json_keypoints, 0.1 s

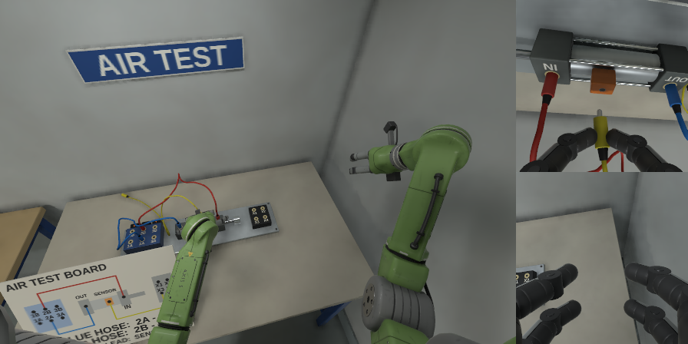R 590 -294 386, 61 13 -78, 14 -99 -5, 39, tips 18 -28 147, 18 27 146, -18 28 147, -18 -28 147. L 547 223 123, 60 24 -76, -37 93 1, 126, tips 18 89 140, 18 -88 138, -18 -11 146, -18 11 145. Base. Camera 112 2 862, 68 2 -73, 3 -100 0
{"right": {"points": [516.3, -309.0, 480.1, 585.4, -264.4, 387.8, 593.6, -323.1, 384.7], "thumb": [18.4, -27.9, 146.6], "index": [18.4, 27.4, 146.3], "middle": [-18.4, 27.7, 146.6], "ring": [-18.4, -27.6, 146.6]}, "left": {"points": [475.4, 194.2, 214.5, 519.8, 291.3, 123.1, 574.2, 155.7, 122.4], "thumb": [18.4, 88.8, 139.7], "index": [18.4, -88.3, 138.4], "middle": [-18.4, -11.0, 145.8], "ring": [-18.4, 11.4, 144.7]}, "base": [0.0, 0.0, 0.000]}

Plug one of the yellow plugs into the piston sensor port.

{"right": {"points": [516.2, -309.0, 480.1, 585.4, -264.3, 387.9, 593.6, -323.3, 384.7], "thumb": [18.4, -28.1, 146.6], "index": [18.4, 27.6, 146.3], "middle": [-18.4, 28.4, 146.3], "ring": [-18.4, -28.2, 146.2]}, "left": {"points": [475.8, 195.4, 208.3, 522.6, 293.6, 119.5, 573.4, 156.7, 115.0], "thumb": [18.4, 88.2, 139.9], "index": [18.4, -88.1, 138.3], "middle": [-18.4, 23.4, 124.0], "ring": [-18.4, -21.0, 125.4]}, "base": [-0.2, -0.1, 0.000]}
